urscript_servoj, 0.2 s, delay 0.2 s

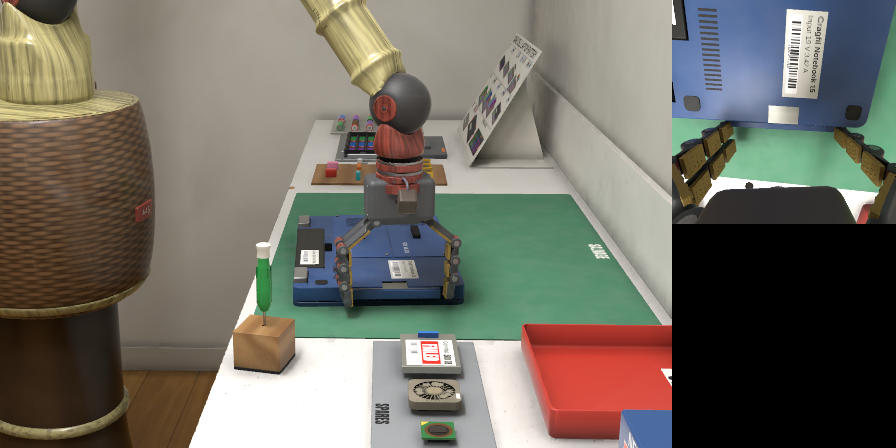R joints 20 53 21 67 0 40 -131, 697 -237 17, 0 0 -100, 93 36 0, 132. Torso joints 299. Base. Camera 939 -1522 511, -24 93 -28, 97 25 -1
servoj([0.3433, 0.9205, 0.3590, 1.1609, 0.0046, 0.6980, -2.2829])
rq_move(0)
set_torso([0.299])
set_base([0.000, 0.000, 0.0000])

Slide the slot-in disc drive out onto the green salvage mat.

rq_move(43)
set_base([0.000, 0.000, 0.0001])
